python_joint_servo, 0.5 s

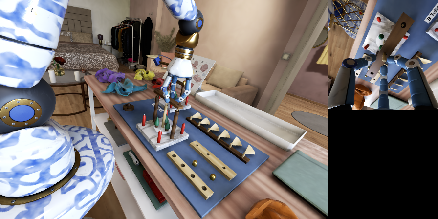R joints -15 17 -8 105 4 60 3, 469 67 188, -4 2 -100, 100 4 -4, 24, tips 0 -27 147, 17 9 145, -12 9 146. Torso joints 527. Base. Camera 129 -324 408, 54 70 -47, 82 -55 14
arm.servo_j([-0.264, 0.291, -0.136, 1.839, 0.070, 1.056, 0.058])
arm.gripper.move(0.024)
arm.move_thumb(0.000, -0.027, 0.147)
arm.move_index(0.017, 0.009, 0.145)
arm.move_middle(-0.012, 0.009, 0.146)
torso.move(0.527)
base.move(0.000, 0.000, 0.000)

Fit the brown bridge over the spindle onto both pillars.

arm.servo_j([-0.261, 0.301, -0.135, 1.854, 0.072, 1.029, 0.054])
arm.gripper.move(0.009)
arm.move_thumb(0.000, -0.019, 0.144)
arm.move_index(0.017, 0.006, 0.144)
arm.move_middle(-0.011, 0.002, 0.144)
